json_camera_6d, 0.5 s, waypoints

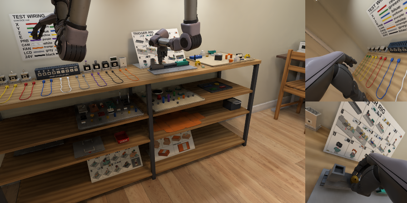R 56 -292 1498, 4 92 40, 1 -40 92, 19, tips 11 29 124, 22 63 125, 5 64 126, -12 43 56, -28 40 51. L -533 -320 1048, -21 91 35, 98 21 2, 96, tips 15 12 123, 26 -105 124, 5 -106 125, -16 -106 122, -40 -102 103. Base. Camera 1236, -5 -92 -39
{"right": {"position": [0.056, -0.292, 1.498], "rotation": [-0.999, 0.035, 0.028, 0.012, -0.397, 0.918], "gripper": 0.019, "thumb": [0.011, 0.029, 0.124], "index": [0.022, 0.063, 0.125], "middle": [0.005, 0.064, 0.126], "ring": [-0.012, 0.043, 0.056], "little": [-0.028, 0.040, 0.051]}, "left": {"position": [-0.533, -0.320, 1.048], "rotation": [0.055, -0.346, 0.937, 0.976, 0.214, 0.022], "gripper": 0.096, "thumb": [0.015, 0.012, 0.123], "index": [0.026, -0.105, 0.124], "middle": [0.005, -0.106, 0.125], "ring": [-0.016, -0.106, 0.122], "little": [-0.040, -0.102, 0.103]}, "base": [0.000, 0.000, 0.000]}

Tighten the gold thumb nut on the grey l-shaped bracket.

{"right": {"position": [0.058, -0.292, 1.498], "rotation": [-0.999, 0.035, 0.034, 0.017, -0.395, 0.918], "gripper": 0.036, "thumb": [0.013, 0.020, 0.124], "index": [0.023, 0.073, 0.125], "middle": [0.005, 0.073, 0.126], "ring": [-0.012, 0.042, 0.060], "little": [-0.027, 0.039, 0.054]}, "left": {"position": [-0.532, -0.320, 1.048], "rotation": [0.055, -0.346, 0.937, 0.977, 0.214, 0.022], "gripper": 0.096, "thumb": [0.015, 0.012, 0.123], "index": [0.026, -0.105, 0.124], "middle": [0.005, -0.106, 0.125], "ring": [-0.016, -0.106, 0.122], "little": [-0.040, -0.102, 0.103]}, "base": [0.000, 0.000, 0.000]}
